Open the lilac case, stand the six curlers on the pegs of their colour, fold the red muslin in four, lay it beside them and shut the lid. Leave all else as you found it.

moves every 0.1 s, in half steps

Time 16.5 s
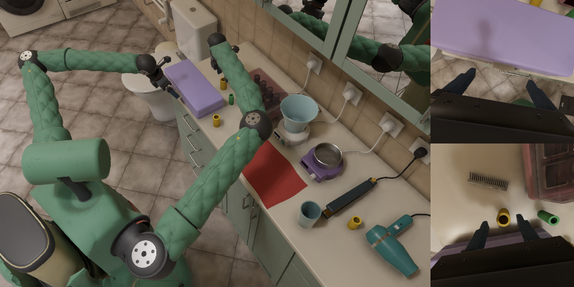C554 R499775547512599507554500416060e526717420 L437773526536591522554500416110e292723519

R500536496
R500534496
R499528497
R499516497
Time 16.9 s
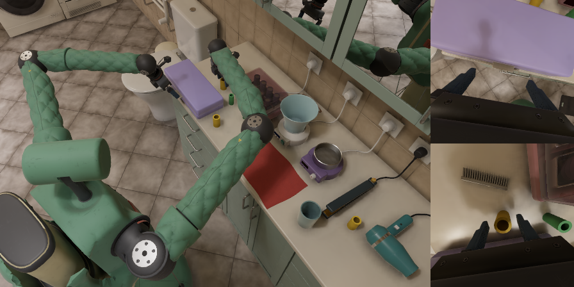C554 R499783547511599508554500416060e527721420 L437773526536591522554500416110e292723519

hold
hold
R501496498500500500462
R501496498
hold
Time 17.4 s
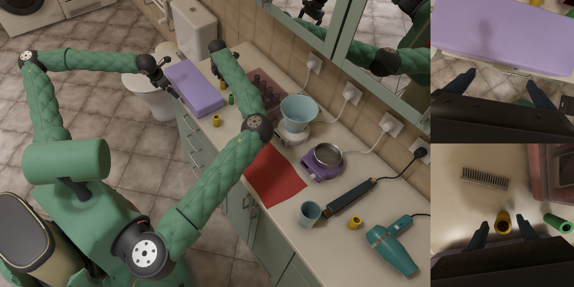C554 R499783547512599508554500416052e527722420 L437773526536591522554500416110e292723519

hold
hold
hold
R499492497
R499474497
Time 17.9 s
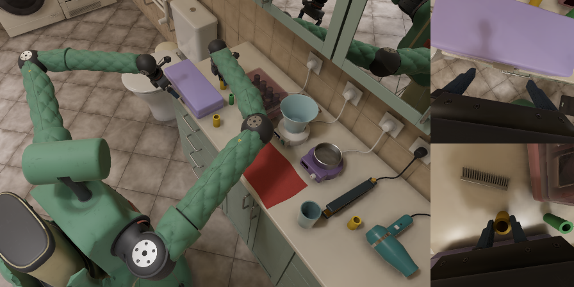C554 R499783547512599508553500416033e527722420 L437773526536591522554500416110e292723519

R501450494
R502424479
R506408460
R509422432
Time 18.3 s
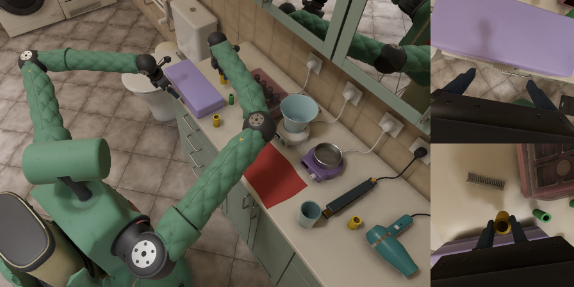C554 R500768543512599508554500416033e529714416 L437773526536591522554499416110e292723519

R515448408500500500500
R519472392e559480428
R518490387e561492424
R516502386e560500423
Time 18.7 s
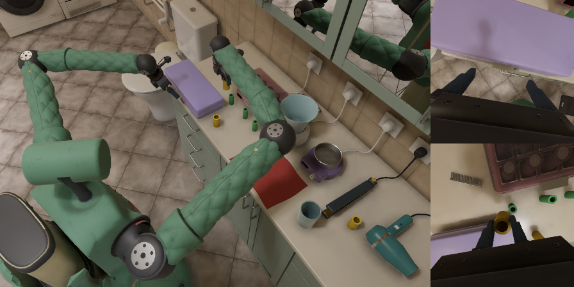C554 R503762522512599509554501416033e543708398 L437773526536591522554500416110e292723519

R516516390e555510427
R514544406e547526441
R512568427e539538457
R508570452e525538479
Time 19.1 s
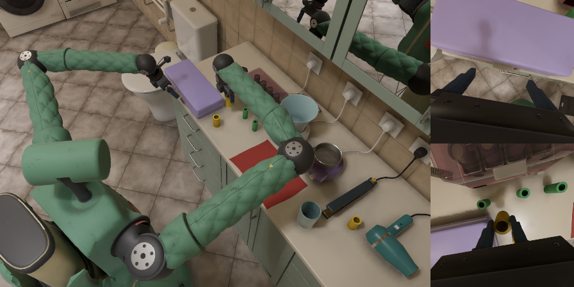C554 R506770502512599508554501416033e554710383 L437773526536591522554500416110e292723519

R504552471
R501534485 L499496497
R499526493
R500524496
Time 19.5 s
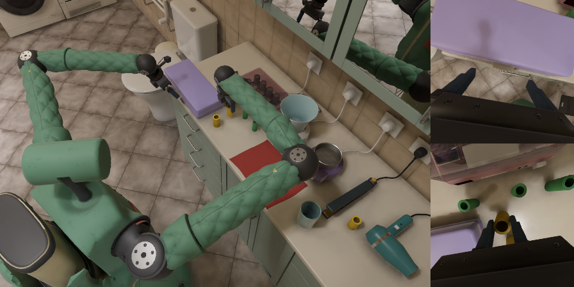C554 R507780499512599508554500416033e556715381 L437773526536591522554500416110e292723519

R502520496500500500517
R502512496
hold
hold
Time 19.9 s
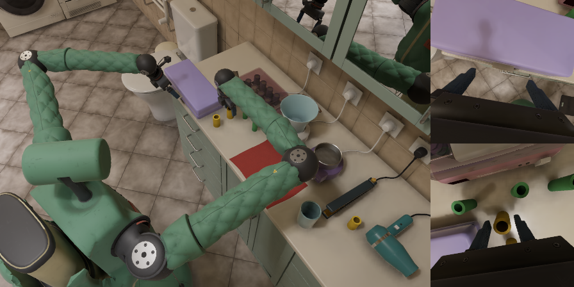C554 R507783498512599508554500416050e557716381 L437773526536591522554500416110e292723519

R501492498
R501474498
R499454502
R500436521
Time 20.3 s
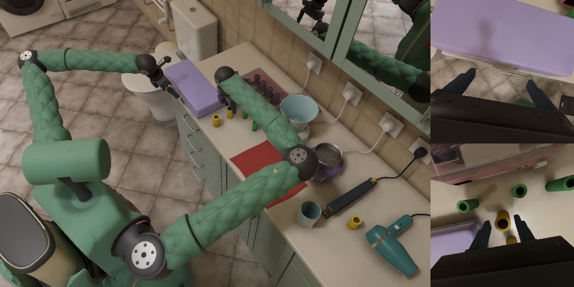C554 R507778499512599508554500416050e556714381 L437773526536591522554500416110e292723519

R504430543
R505454571e460490562
R506486585e454508577
R504506573e460520569
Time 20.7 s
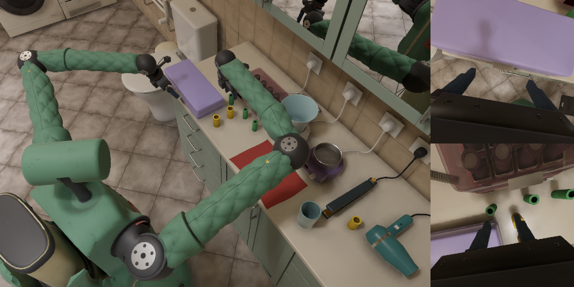C554 R508769513512599507554500416050e549711391 L437773526536591522554500416110e292723519

R503510549e472520548
R504506522e483516532
Re491510516
R499496497
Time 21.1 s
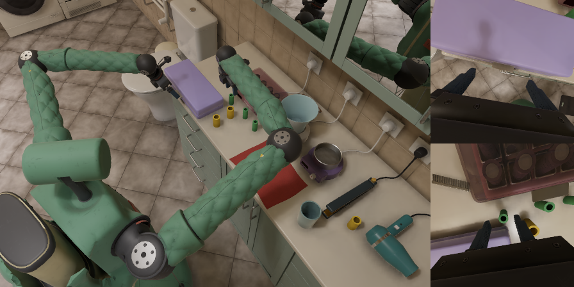C554 R509771520512599507553500415050e546712396 L437773526536591522553500416110e292723519

hold
hold
hold
R500496496
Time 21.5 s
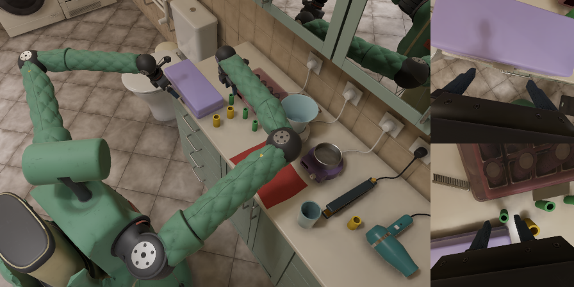C554 R508771520512599508554500416050e546712396 L437773526536591522554500416110e292723519

hold
hold
hold
R500512496 L508514502502500501468
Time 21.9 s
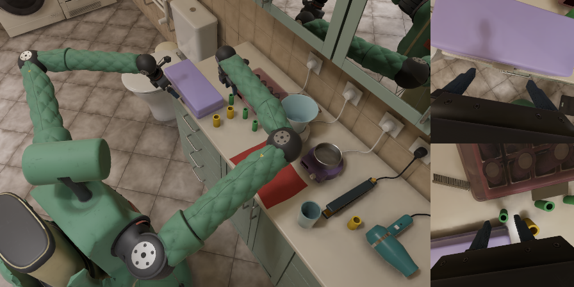C554 R508771520512599508554500416050e546712396 L437773526536591522554500416110e292723519

R500528496 L515532506
R502538496 L521542507
R500538496 L520540509501500498500
R500536496 L515534506
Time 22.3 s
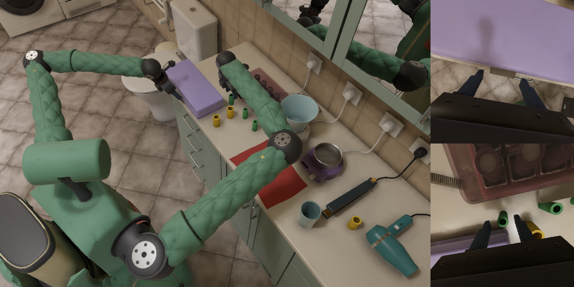C554 R508779520512599508554500416050e547716397 L441781528535591523554500416078e296725521

R500530496500500500463 L512524504501500498474
R499516497 L506512501
hold
R499496497 L501502498
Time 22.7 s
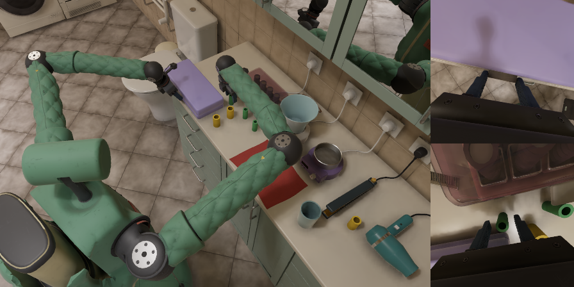C554 R508783519512599507554500416050e547718397 L443784528536590523554500416060e297726522

hold
L501502498500500500490
hold
hold
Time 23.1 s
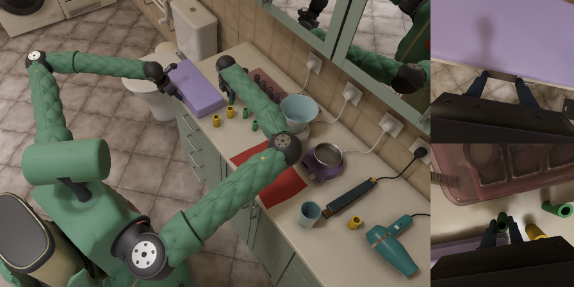C554 R508783519512599507554500416024e547718397 L443784528536590523554500416060e297726522

R499492497
R499472497
R500448491
R492434459
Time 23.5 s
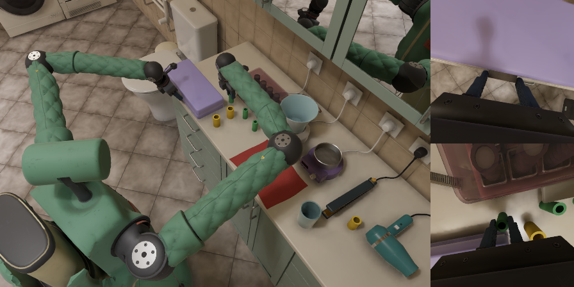C554 R508778519512599508554500416024e547716396 L443784529536590523554500416060e297726522

R482434424
R477442399e530468436
R476454389e532472433 L501498498e511494501
R475460386e530478432 L503484499498500504500
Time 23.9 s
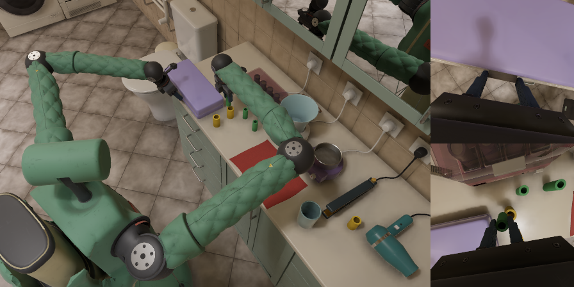C554 R504766500512599508554500416024e554708382 L443784529536590523553500416060e297726522

R476460389e527480433 L504464500
R480468410 L508444502497500505500
R485476435 L513430505497500505500
R491486466 L518428509499500506500
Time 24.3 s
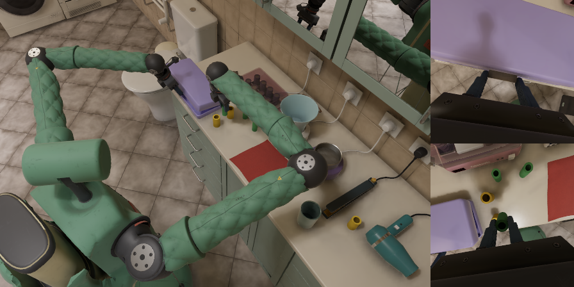C554 R500760481512599508554500416024e558703369 L444775529532593520554500416060e300721522

L523432512499500506500
L528436515499500506500e550466509
L533436518497500505500e553462508
L537440520497500505500
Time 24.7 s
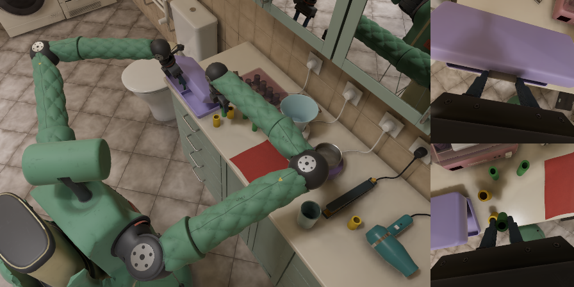C554 R499759480512599507554500416024e559703368 L450762533527595517553500415060e309714523

L541444522499500506500
L544450524499500506500
L546456525499500506500
L550462529499500506500e573476508
